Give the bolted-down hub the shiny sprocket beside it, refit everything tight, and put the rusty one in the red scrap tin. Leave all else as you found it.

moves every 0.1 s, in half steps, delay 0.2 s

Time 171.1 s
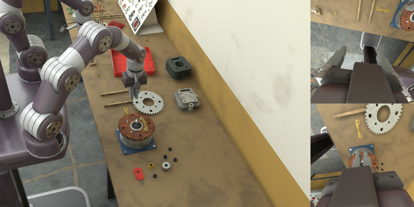C543 R505759520500600501595500532011e469657481 L447726552500600500533500405094e396630526

R540516433
R524528459
R509540482
R502542495
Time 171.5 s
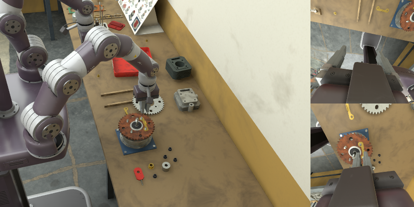C543 R514762507500600501595500532011e475658474 L447726552500600500533500405094e396630526

R499536498
R497522499
hold
hold
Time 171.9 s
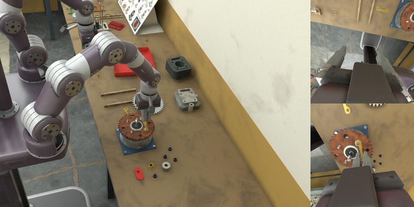C543 R515771506500600500595500532011e478662476 L447726552500600500532500405094e396630526

hold
R499498498
hold
hold
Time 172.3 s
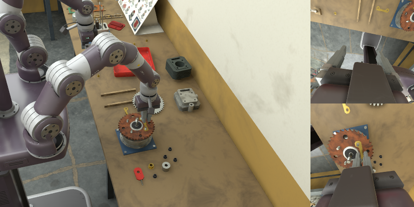C543 R515771506500600500595500532011e478662476 L447726552500600500533500405094e396630526

hold
R499508498
R502520499
R502522499
R500516500
hold
